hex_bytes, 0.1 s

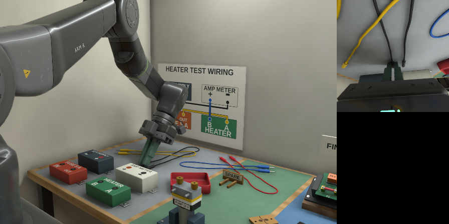R -72 332 894, -40 82 -41, 71 0 -70, 7. Base. Camera 347, 0 20 98, 100 0 0

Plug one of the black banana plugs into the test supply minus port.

7A77DB7C2863803775FFF800800800
